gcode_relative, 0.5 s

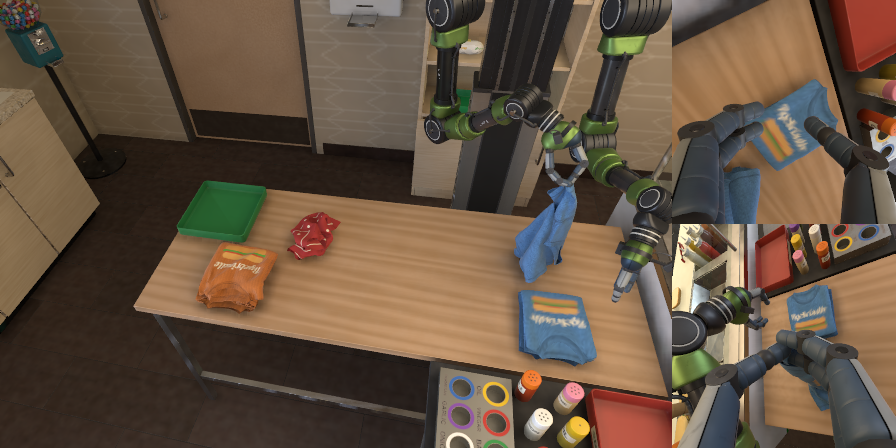R 424 120 397, 62 32 -72, 1 -92 -40, 0, tips 0 -2 140, 12 1 143, -12 8 145. L 586 286 191, 26 0 -97, 84 -49 23, 41, tips 0 29 146, 12 -28 147, -12 -29 147. Base. Camera 1383 -214 1190, -65 -20 -73, -23 97 -6

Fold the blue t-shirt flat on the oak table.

T1 G91 G1 X6.3 Y-5.9 Z54.3 A4.3 B-7.0 C-1.0 S0.0
